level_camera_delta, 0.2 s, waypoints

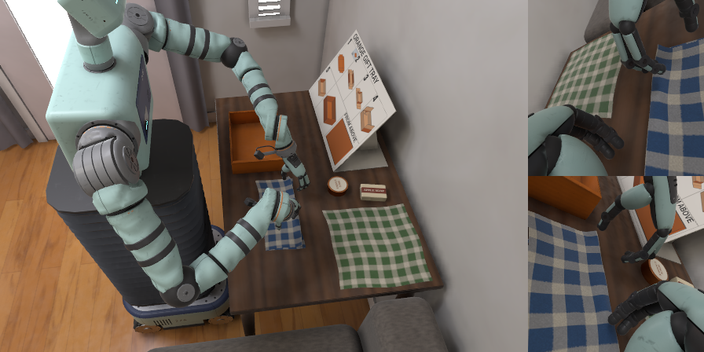R 55 1001 601, -8 99 -8, 63 11 77, 45, tips 13 10 104, 18 68 105, 3 68 105. L 80 1000 739, -10 99 7, -79 -12 60, 45, tips 13 -10 105, 18 -68 105, 3 -68 105. Base. Camera 1063, -1 79 61, 100 1 0

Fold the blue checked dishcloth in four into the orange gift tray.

R480500515505471497501t500499500i500501500m500500500 L500500480496528495502t500500500i500500500m500500500 B500500500
